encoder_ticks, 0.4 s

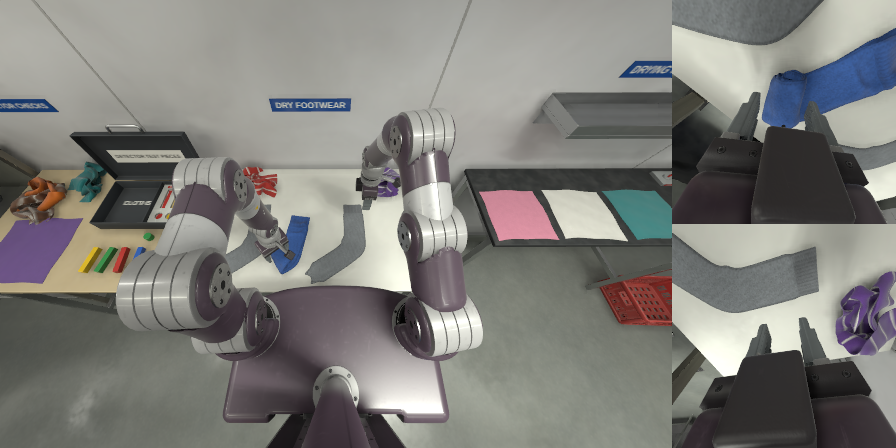R joints -10 57 -14 103 0 33 -78, 503 -113 1000, 0 0 -100, 100 -4 0, 42. L joints 3 6 73 91 152 -7 -114, 329 217 922, 4 6 -100, 65 -76 -2, 65. Torso joints 831. Base. Head 0 60. Camera 9 0 1690, 50 0 -87, 0 -100 0
1938,2702,1891,3217,2052,2427,1155,42,2083,2119,2883,3083,3772,1963,746,65,831,0,0,2048,2048,2731

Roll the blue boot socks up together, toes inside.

1939,2698,1895,3215,2052,2429,1155,42,2044,1943,3122,2971,3391,1927,1137,57,829,0,0,2048,2048,2731
